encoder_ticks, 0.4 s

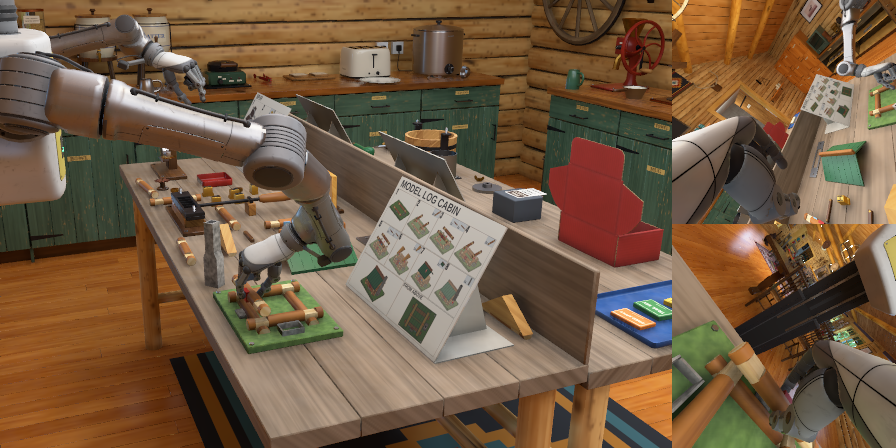R joints 74 25 -116 62 -29 71 13, 487 -8 70, -13 40 -91, -99 -3 13, 11, tips 15 32 134, 17 70 135, 7 48 68, -11 47 60. L joints -27 83 38 110 118 -51 -49, 501 562 405, 41 -7 -91, -63 70 -34, 21, tips 14 -25 134, 16 -77 135, 6 -47 81, -11 -44 71. Torso joints 851. Base. Camera 93 -1449 729, 36 88 -32, 93 -38 0
2889,2328,732,2753,1722,2861,2195,11,15,32,134,17,70,135,7,48,68,-11,47,60,1738,2989,2483,3296,3391,1469,1488,21,14,-25,134,16,-77,135,6,-47,81,-11,-44,71,851,0,0,2048

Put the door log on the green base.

2881,2333,729,2759,1728,2840,2176,0,16,39,132,17,63,133,7,48,68,-11,46,61,1738,2989,2482,3297,3390,1470,1487,21,14,-25,134,16,-77,135,6,-47,80,-11,-43,71,852,0,0,2048
